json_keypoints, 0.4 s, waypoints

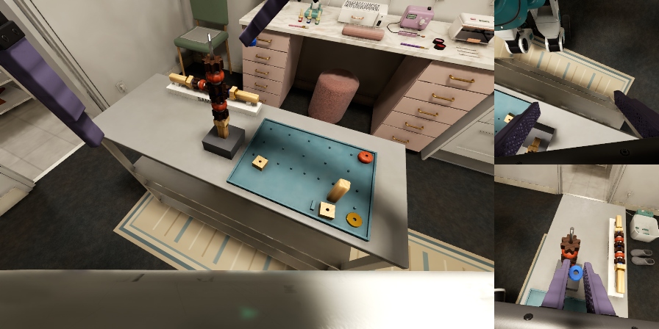R 573 -4 1101, 23 63 -74, 94 -34 0, 23. L 300 270 1084, 0 0 -100, -11 99 0, 128. Camera 142 0 1257, 57 0 -82, 0 -100 0
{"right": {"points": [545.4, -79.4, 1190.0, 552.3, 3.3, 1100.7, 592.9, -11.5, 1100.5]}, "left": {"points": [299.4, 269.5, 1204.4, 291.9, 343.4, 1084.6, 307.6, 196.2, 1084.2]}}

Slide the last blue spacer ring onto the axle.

{"right": {"points": [553.1, -16.6, 1219.3, 571.3, 62.2, 1130.1, 590.1, 55.2, 1130.1]}, "left": {"points": [299.3, 269.8, 1204.1, 291.8, 343.6, 1084.2, 307.5, 196.4, 1084.1]}}
